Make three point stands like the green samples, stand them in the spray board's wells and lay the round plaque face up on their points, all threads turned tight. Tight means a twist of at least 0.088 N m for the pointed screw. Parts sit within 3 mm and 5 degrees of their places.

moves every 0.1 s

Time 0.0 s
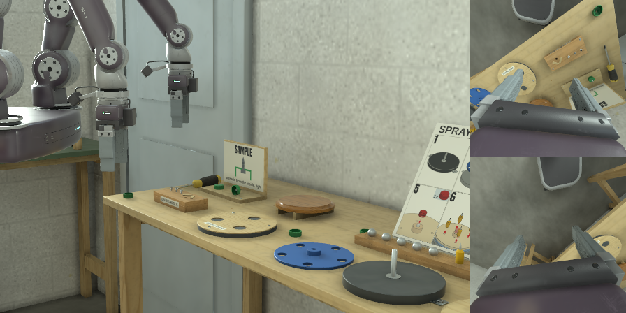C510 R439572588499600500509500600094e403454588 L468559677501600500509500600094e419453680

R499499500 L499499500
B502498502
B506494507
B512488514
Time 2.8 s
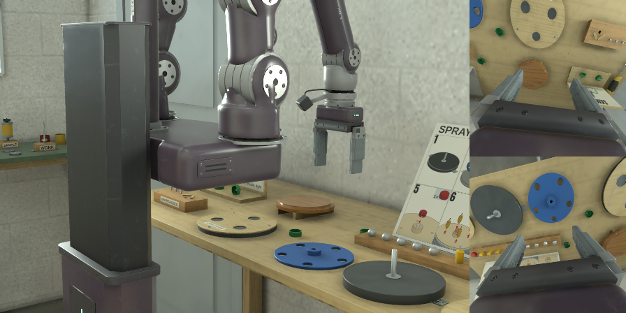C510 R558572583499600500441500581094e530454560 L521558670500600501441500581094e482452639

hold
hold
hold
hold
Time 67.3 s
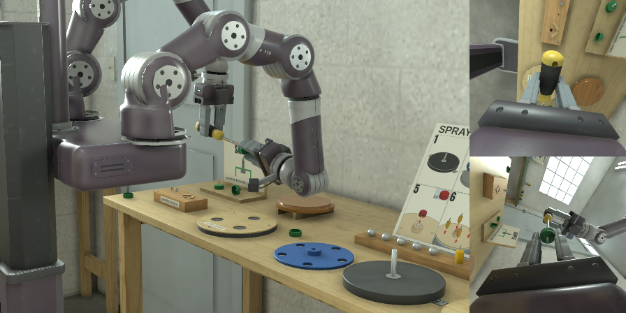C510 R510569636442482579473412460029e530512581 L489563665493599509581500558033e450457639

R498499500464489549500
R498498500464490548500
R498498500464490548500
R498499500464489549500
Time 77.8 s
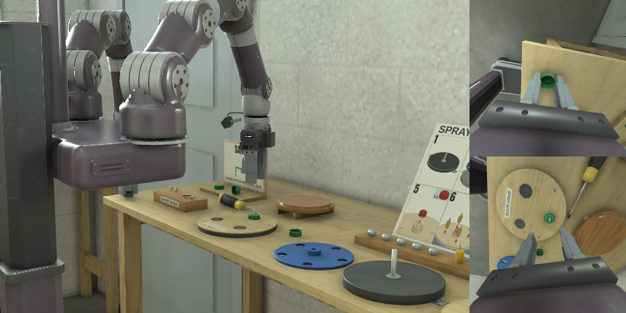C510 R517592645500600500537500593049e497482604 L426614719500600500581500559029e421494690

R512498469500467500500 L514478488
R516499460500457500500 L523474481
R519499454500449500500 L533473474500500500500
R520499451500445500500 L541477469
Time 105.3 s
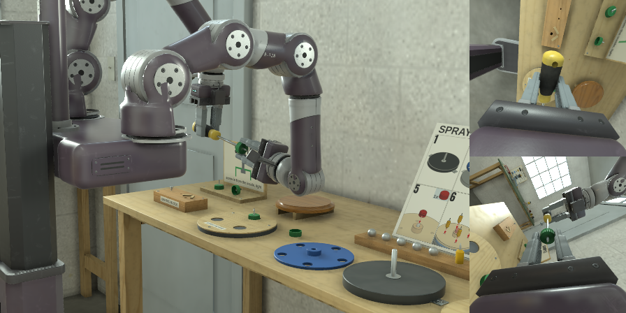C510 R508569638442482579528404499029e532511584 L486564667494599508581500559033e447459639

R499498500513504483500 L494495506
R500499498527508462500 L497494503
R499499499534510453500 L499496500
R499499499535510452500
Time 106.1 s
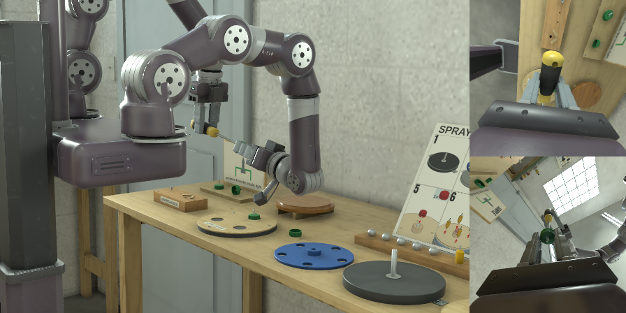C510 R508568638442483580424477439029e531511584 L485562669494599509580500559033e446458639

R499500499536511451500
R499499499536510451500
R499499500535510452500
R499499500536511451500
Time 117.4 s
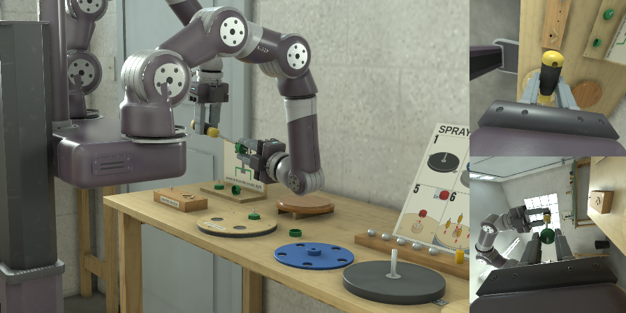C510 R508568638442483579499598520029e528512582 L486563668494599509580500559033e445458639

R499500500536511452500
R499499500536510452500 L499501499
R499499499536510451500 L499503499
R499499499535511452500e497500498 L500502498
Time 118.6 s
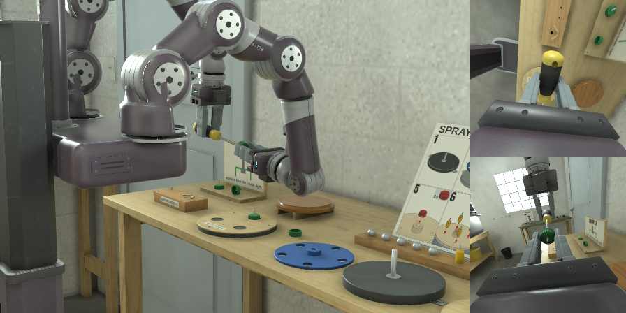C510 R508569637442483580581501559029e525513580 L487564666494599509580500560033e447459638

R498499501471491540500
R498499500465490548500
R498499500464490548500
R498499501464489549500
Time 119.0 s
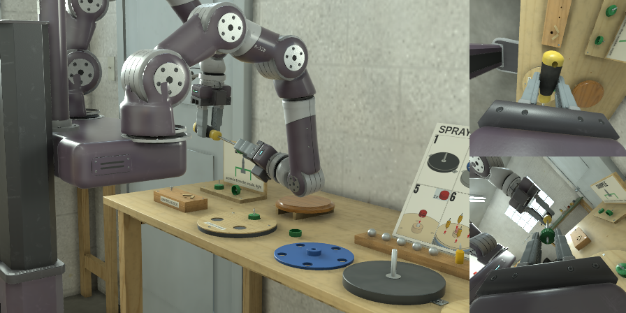C510 R508569637442483580549571551029e527512581 L487564666493599509580500560033e447459638

R498499501464489549500
R498499500463490549500
R498499500464490549500
R498499500464489549500
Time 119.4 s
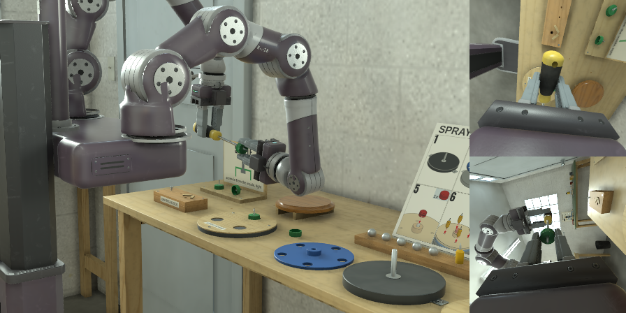C510 R508569637442483580480598507029e528512582 L487564666493599509580500560033e447459638

R499499501464489550500
R499499501463489549500 L500499499
R498499500463489550500
R498498500464490549500
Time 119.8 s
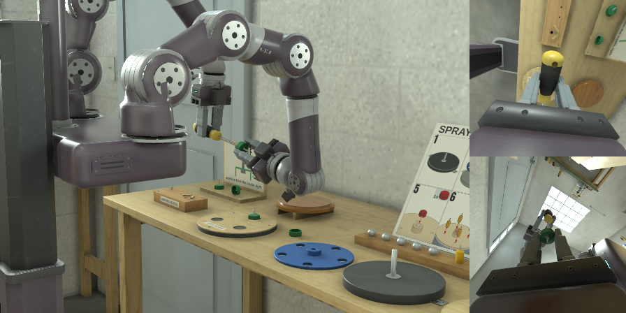C510 R508569637442483580426552457029e530511583 L487564666493599509580500560033e447459638

R498499500464490549500
R499499500464489549500
R499499500464489549500
R498499500464489549500 L500499499
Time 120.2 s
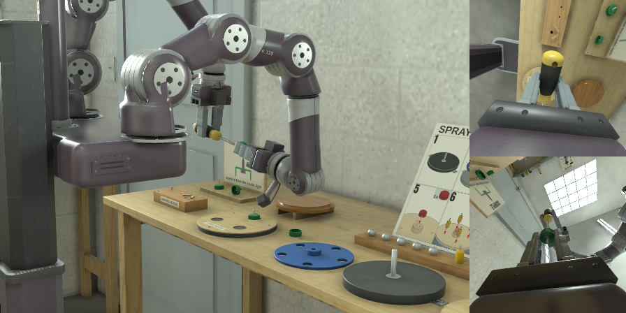C510 R508569637442483580427467440029e531511583 L487564666494599509580500559033e447459638

R498499500464490549500
R498499500464490549500
R499499500464489549500
R499499500465489548500
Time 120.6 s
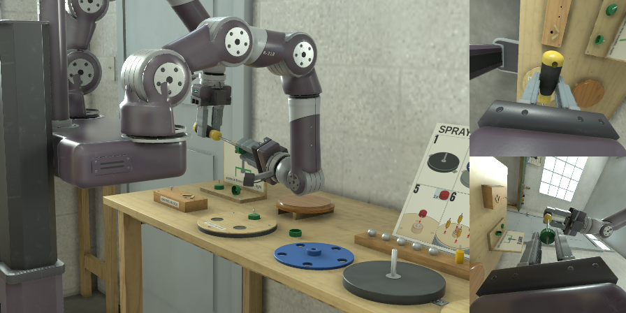C510 R508569637442483580484407468029e532511584 L487564666493599509581500559033e447459638

R499499500464490549500
R498499500464490549500
R498499500465490548500
R498499500465490548500
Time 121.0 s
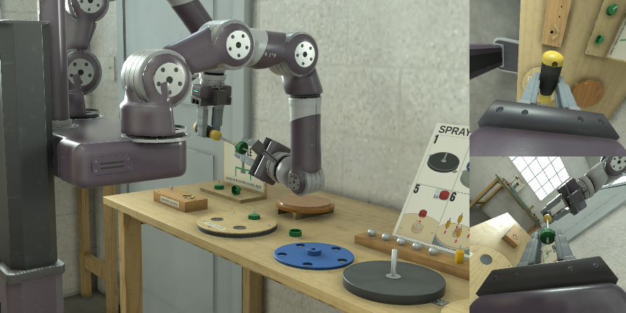C510 R508569637442483580552417520029e532511584 L488564666493599509580500559033e447459638

R499499500467490545500
R499499500478494530500
R499499500491498512500
hold
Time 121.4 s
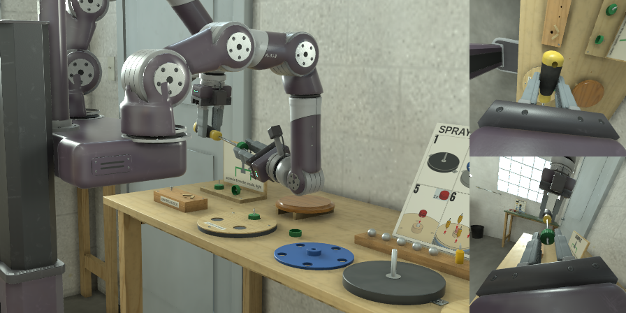C510 R508569638442483580577457547029e533511585 L488564666493599509580500559033e447459638

hold
R499499500503501496500
R499499500505501493500
R499499499504501495500 L497499501
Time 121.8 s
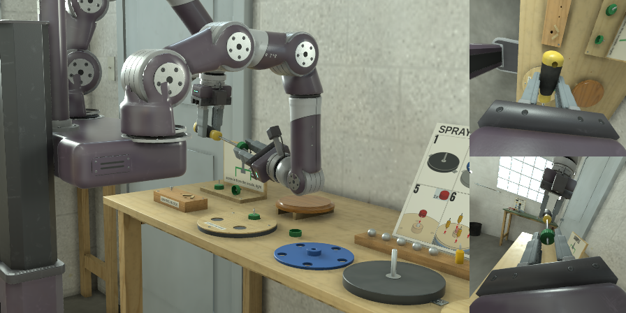C510 R508569638442483580575451544029e532511585 L488564666494599509580500559033e447459638

L495498504
L492498510
R499499501500500499500 L492499514
R500501506500503497500 L496508517499500499500
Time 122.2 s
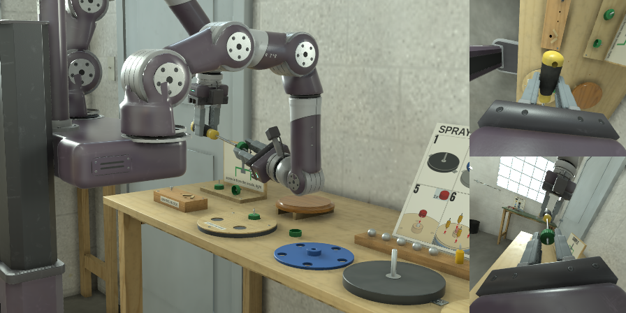C510 R508569638442483580574449543029e532511585 L485564670494599509581500559033e446459640

R502503512499508494500 L503518520
R506506520497514489500 L512530521498500499500
R509508527496519483500 L520540521498500498500
R513510531494523478500 L525546521498500497500
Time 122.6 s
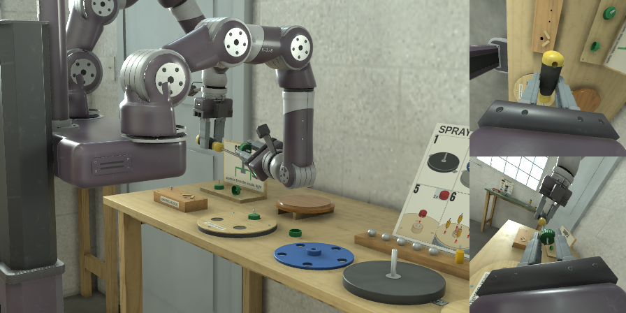C510 R511571646456494589572439531029e529507588 L490576679495600505580501559033e454468649

R516511532492526475500 L527549520498500496500
R518512526490527473500 L526550519498500496500
R519512520487526472500 L523552517498500497500
R520510511485525472500 L518550513498500497500
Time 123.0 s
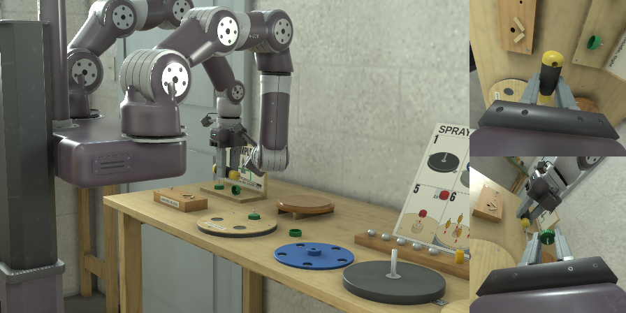C510 R518577658493517598553417518029e518498596 L501597687498600501580501559033e465488660

R520509505482523472500 L513547508
R518510497480520476500 L506538504
R515511492477517480500 L502529500
R509515487475513488500 L500517499
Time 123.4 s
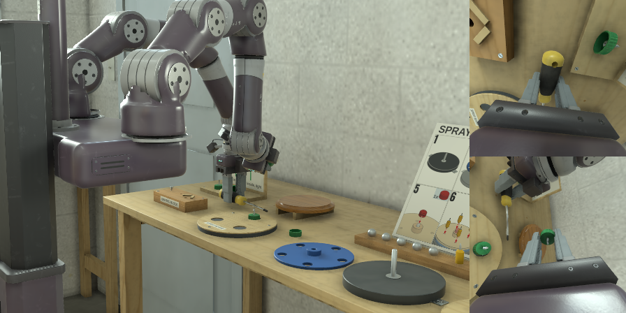C510 R526582658530540587528409532029e505490602 L505615690500600500581500559033e470504664

R502518483473509496500 L500508498
R495522479471505505500
R489525475470502511500
R485524471471500515500
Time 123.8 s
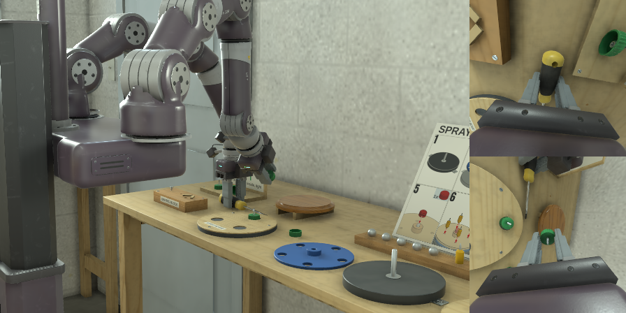C510 R525591650534571561534430562029e499481602 L505617690500600500581500559032e470505664

R483522467471500516500
R481519463470500516500
R480517462471500516500
R480514464474500514500
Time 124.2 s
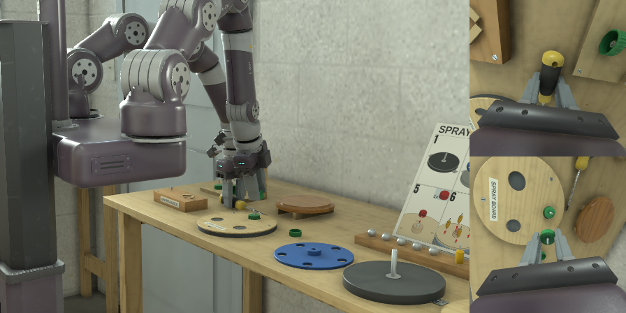C510 R517600635514595526546470584029e498478601 L505617690500600500581500559032e470505664

R483510467478500512500
R487506475484500509500
R491504483489500506500
R496502491494500503500
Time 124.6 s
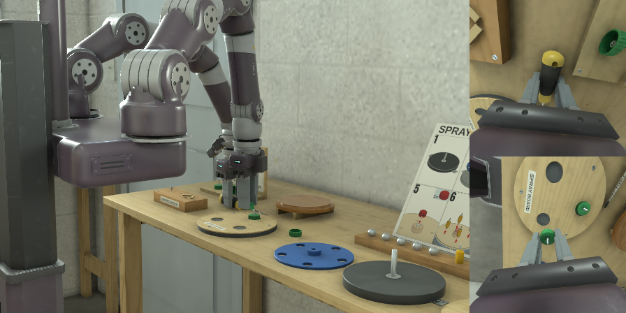C510 R511603625501600502548498588029e499480602 L505617690500600500581500559032e470505664

hold
hold
hold
L499500499500500500515
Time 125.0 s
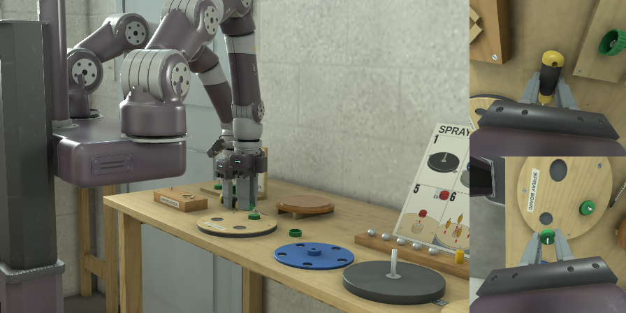C510 R511603624500600500548500588029e499480602 L505617690500600500581500559032e470505664

hold
hold
hold
R497503500 L500495499
R493510502 L500489499
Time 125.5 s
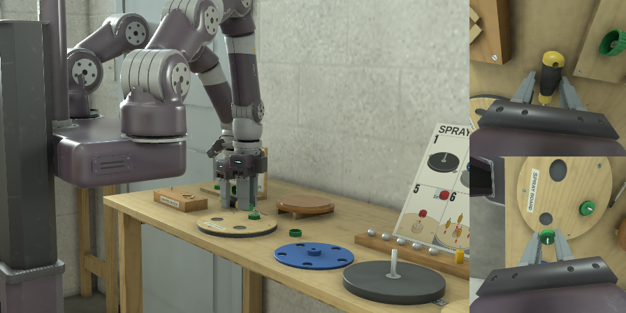C510 R511604625500600500548500588029e499481603 L505617690500600500581500559047e470505664

R490517504 L500480499
R489521504 L500468500
R491520503 L500464499
R496515501 L500467499
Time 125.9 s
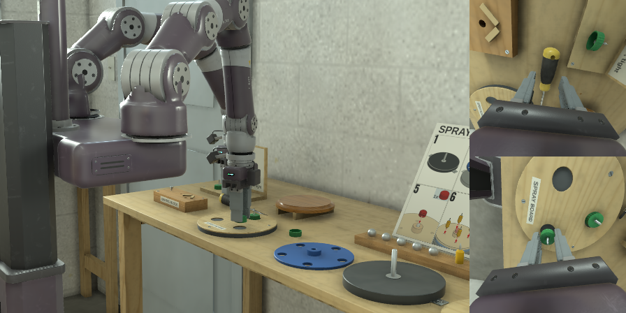C510 R507612626500600499548501588029e498488607 L505605690500600500581500559047e468496662

R499510500 L499477499
R500507499 L499489499
R500504499 L500497499
hold
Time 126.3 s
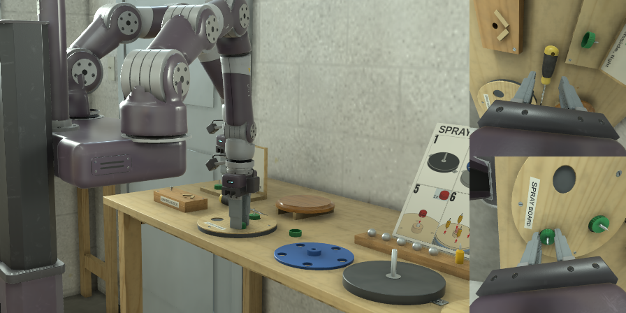C510 R507616627500600500548500588029e498491609 L505600690500600500581500559047e467492661

hold
hold
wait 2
L500499498
hold
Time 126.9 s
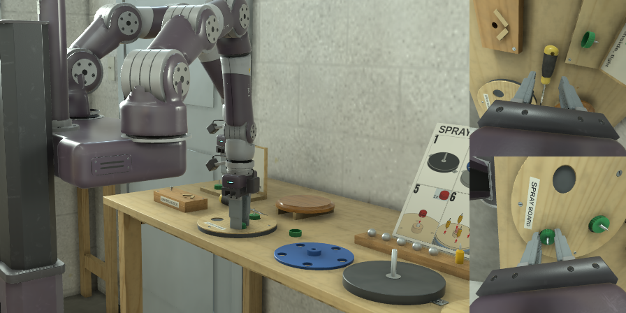C510 R507616627500600500548500588029e498491609 L505600690500600500581500559047e467492661

hold
hold
R499499499500500500520
hold
hold
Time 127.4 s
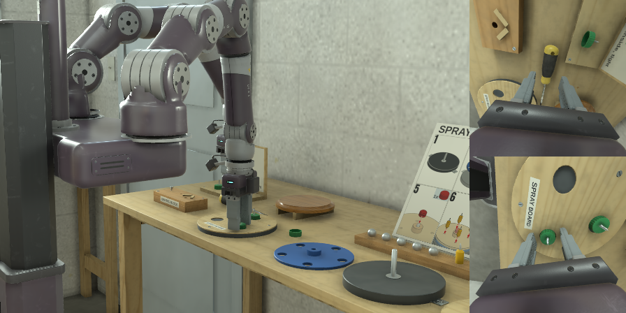C510 R507616627500600500548500588049e498491609 L505600690500600500581500559047e467492661

hold
R500494499
R500485499
R500472499
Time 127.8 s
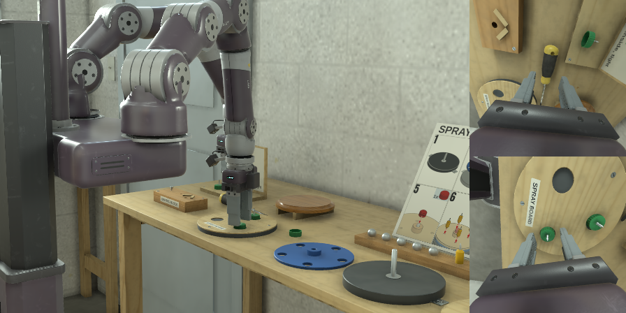C510 R507612627500600500548500588049e498488608 L505600690500600500581500559047e467492661

R499459499
R499454498 L499498499
R499456498
R500469499
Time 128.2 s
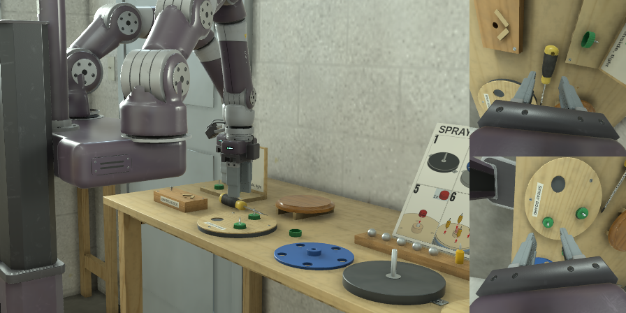C510 R507594627500600500548500588049e494474600 L505599690500600500581500559047e467492661

R500485500
hold
hold
hold
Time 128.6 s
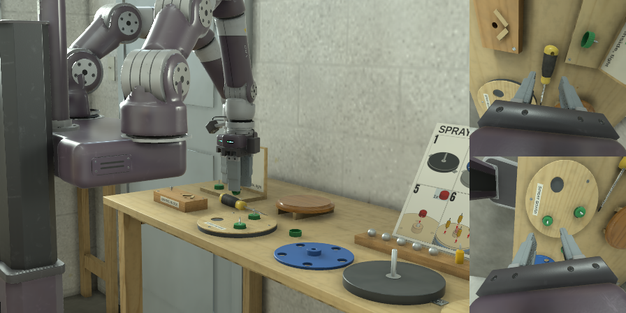C510 R507592627500600500548500588049e493472599 L505599690500600500581500559047e467492661

R503499494500493500500 L504499490
R507499489500484500500 L510500479
R514499482500472500500 L519502464
R520498476500461500500 L525503452
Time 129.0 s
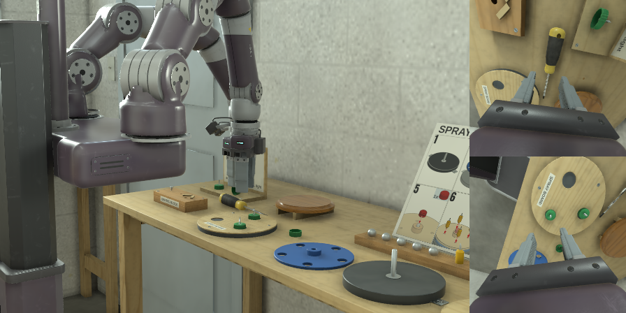C510 R511592622500600500520500598049e496471597 L511600679500600500581500559047e470492657

R524498471500452500500 L529503444
R526498467500446499500 L530504441
R527498467500444499500 L530504442
R527499467499443499500 L530504441
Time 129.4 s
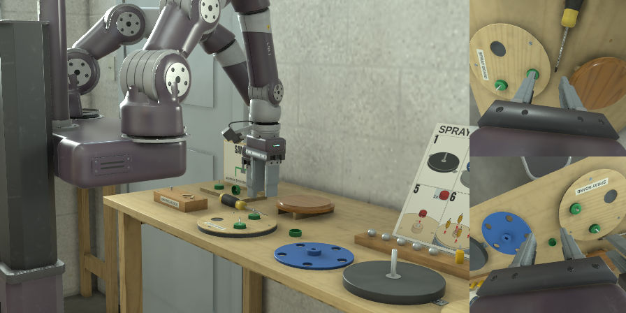C510 R522591608500600500445499583049e504469589 L524602655500600501581500559047e478494643

R527499468499444499500 L530505442
R527498467499444499500 L530507443
R527498467499444500500 L529509445
R526498468499444500500 L527511449
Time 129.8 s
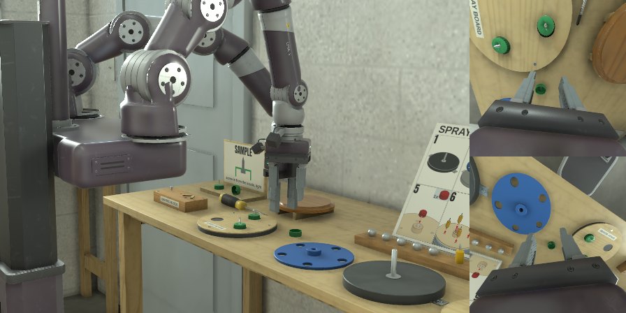C510 R534591595499600500401499517049e512468580 L536606631499600501581500559047e485501628

R524498471500449499500 L520510461
R522498474500455499500 L513508474
R516498481499466499500 L506504487
R509498488499477499500
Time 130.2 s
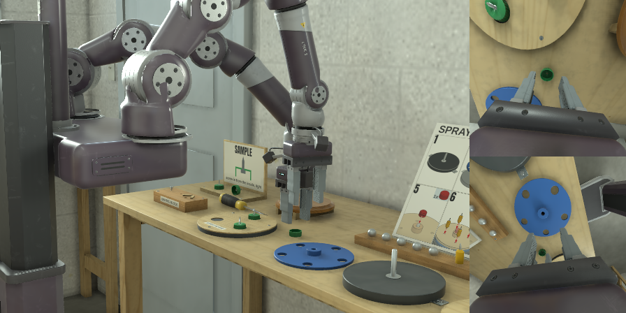C510 R542591585499600501409499459049e517469572 L542609621500600500581500559047e487508621

R504499494499489499500
hold
hold
R499499500500500499500
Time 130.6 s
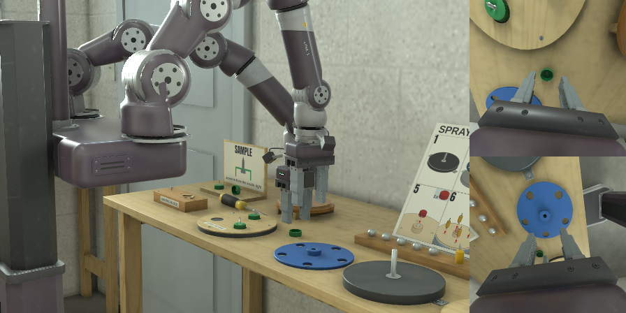C510 R543591584500600500411500454049e518469571 L542609621500600500581500559047e487508621

hold
R498499500500500500500
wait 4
L498499501
R498498501
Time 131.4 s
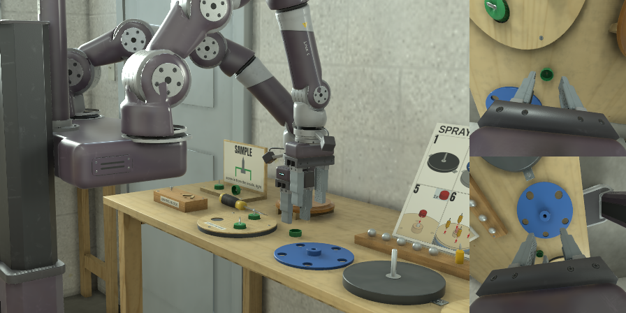C510 R543591584500600500411500453049e518469571 L542609621500600500581500559047e487508621

hold
hold
hold
L498503500
L498507499
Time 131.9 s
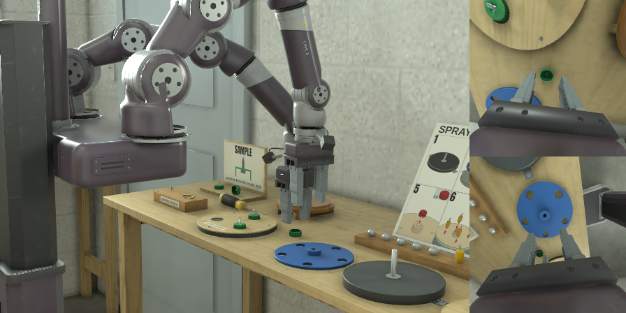C510 R543590584500600500411500453049e518469571 L541609622500600500581500559047e487508621

L498511499
L499513499
L499511500
L498508500
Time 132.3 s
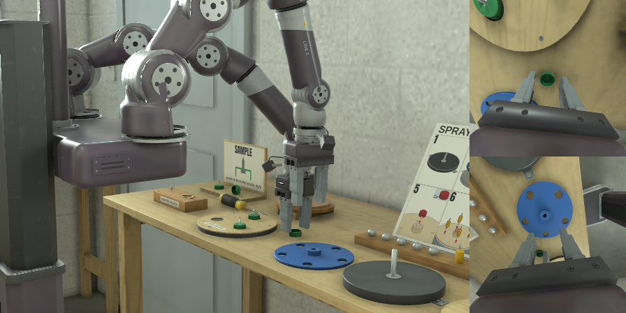C510 R543590584500600500411500453049e518469571 L541615621500600500581500559047e488513621

hold
L498501500
hold
L499499500
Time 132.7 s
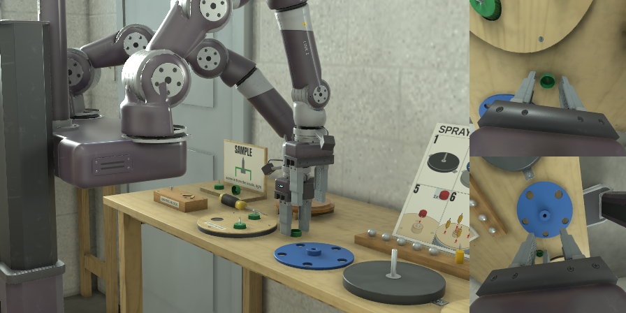C510 R543590584500600500411500453049e518469571 L541616621500600500581500559047e488514621

L499499500500500500476
L499499500
hold
hold
L498498500
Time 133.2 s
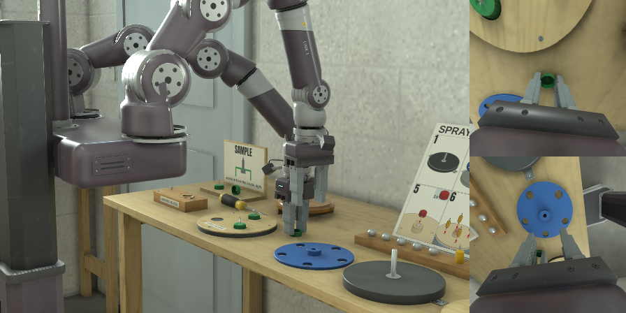C510 R543590584500600500411500453049e518469571 L541616621500600500581500559029e488514621

L497494502500500500494
L494489505
L485483512
L476477520
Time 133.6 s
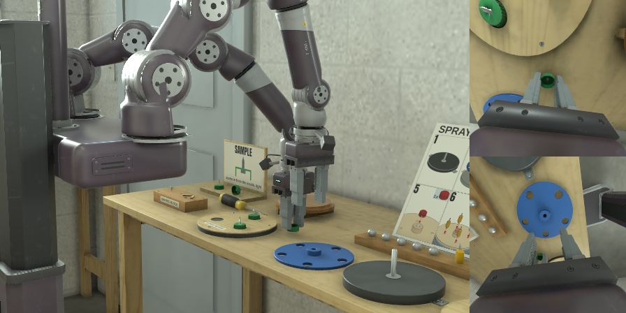C510 R543590584500600500411500453049e518469571 L539612623500600500581500559029e487508622

L466475530
L457476537
L452482541
L450486543
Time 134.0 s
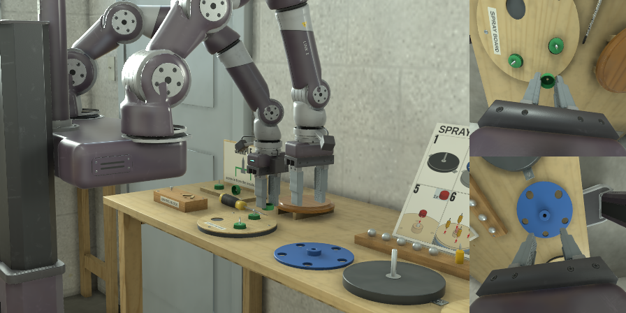C510 R543590584500600500411500453049e518469571 L523603638501600500581500559029e479492631

L450491544
L450493544
L450494544
L449495544
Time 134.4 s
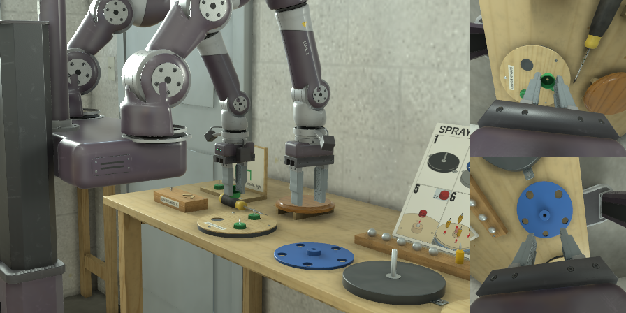C510 R543590584500600500411500453049e518469571 L502600657500600499581500559029e469483644

L449495544
L449495543
L452494541
L457495537501500500500
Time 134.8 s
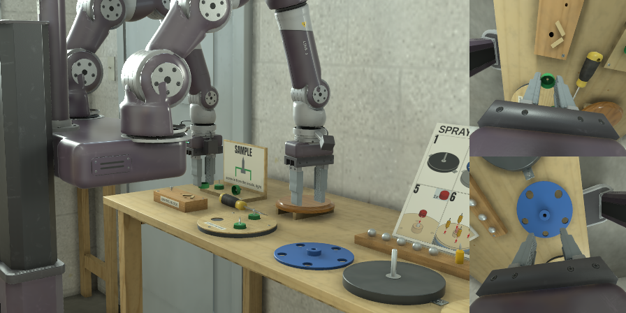C510 R543590584500600500411500453049e518469571 L482598675500600500581500559029e457479656

L467496528
L478497518
L489498509
R500500499 L496499503
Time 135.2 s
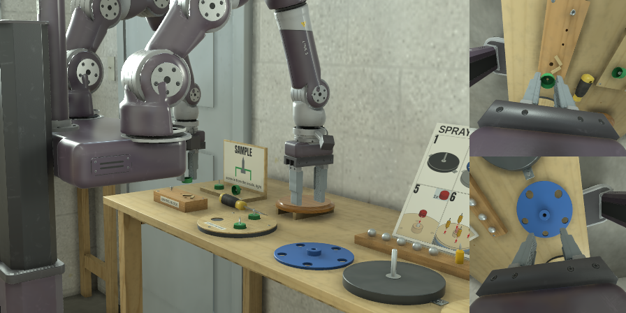C510 R543590584500600500411500453049e518469571 L472597684501600500581499559029e450478661

hold
hold
hold
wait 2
L500500499
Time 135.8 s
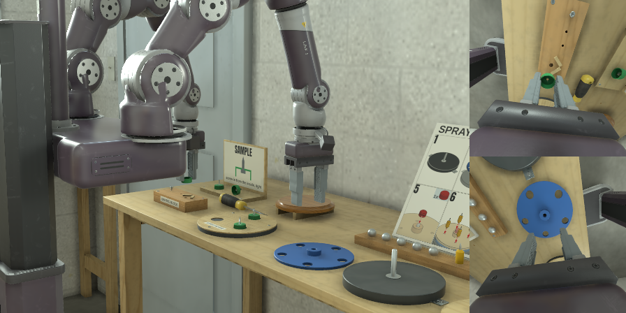C510 R543590584500600500411500453049e518469571 L472597684500600500581500559029e450478661

hold
L500499499
hold
hold
L497508503
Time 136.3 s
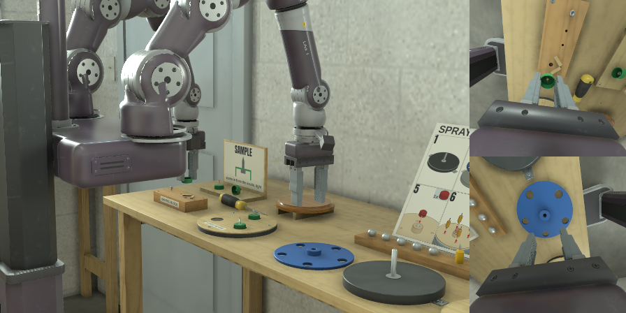C510 R543590584500600500411500453049e518469571 L472597684500600500581499559029e450478661

L495517506
L494523507
L495523507
L498517504
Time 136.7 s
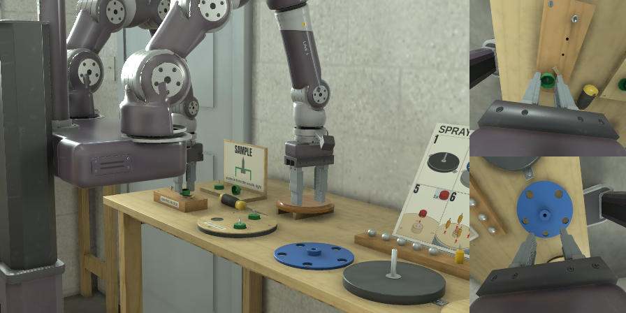C510 R543590584500600500411500453049e518469571 L470607687500600500581500559029e452485666

L500509502
R499499499 L501503501
L502500501
hold
